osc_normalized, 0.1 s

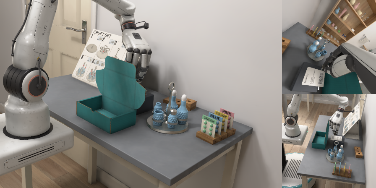R 529 -84 975, -10 -2 -100, -27 -96 4, 3, tips 21 53 177, 34 76 179, 9 79 178, -14 58 85, -30 57 77. Base. Camera -476 -986 1388, 71 62 -35, 68 -73 8

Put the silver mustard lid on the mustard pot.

[-0.023, -0.147, 0.062, 0.023, 0.018, -0.076, 1.00, 0.000, 0.000, 0.000, 0.000, 0.000, 0.000, 0.000, 0.000, 0.000, 0.000, 0.000, 0.000, 0.000, 0.000, 0.000, 0.000, 0.000, 0.000]
